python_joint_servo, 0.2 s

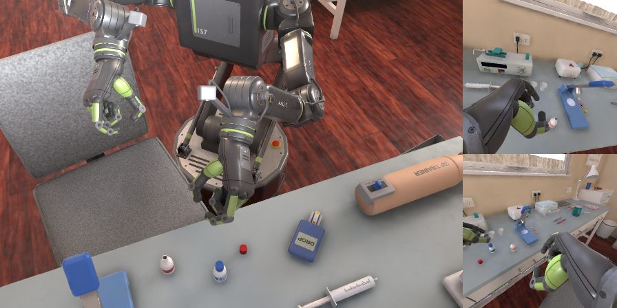R joints 108 13 -85 72 -110 60 -93, 635 70 184, 19 55 -81, 98 -17 11, 20, tips 17 22 107, 17 71 108, 6 43 74, -10 40 66, -21 39 60. L joints 74 25 -28 71 22 -79 86, 732 277 154, 62 -43 -66, -56 -83 1, 14, tips 17 -26 107, 17 -68 108, 7 -43 74, -10 -40 66, -21 -39 60. Torso joints 173. Camera 1031 474 720, -59 -27 -76, -41 91 -1
right.servo_j([1.882, 0.231, -1.484, 1.254, -1.922, 1.045, -1.629])
right.gripper.move(0.020)
right.move_thumb(0.017, 0.022, 0.107)
right.move_index(0.017, 0.071, 0.108)
right.move_middle(0.006, 0.043, 0.074)
right.move_ring(-0.010, 0.040, 0.066)
right.move_little(-0.021, 0.039, 0.060)
left.servo_j([1.297, 0.442, -0.497, 1.232, 0.389, -1.383, 1.500])
left.gripper.move(0.014)
left.move_thumb(0.017, -0.026, 0.107)
left.move_index(0.017, -0.068, 0.108)
left.move_middle(0.007, -0.043, 0.074)
left.move_ring(-0.010, -0.040, 0.066)
left.move_little(-0.021, -0.039, 0.060)
torso.move(0.173)

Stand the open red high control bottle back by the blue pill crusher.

right.move_index(0.016, 0.071, 0.108)
right.move_ring(-0.010, 0.040, 0.065)
left.servo_j([1.301, 0.444, -0.495, 1.234, 0.393, -1.389, 1.496])
left.move_thumb(0.018, -0.026, 0.107)
left.move_index(0.017, -0.067, 0.108)
left.move_middle(0.007, -0.044, 0.073)
left.move_little(-0.022, -0.039, 0.060)
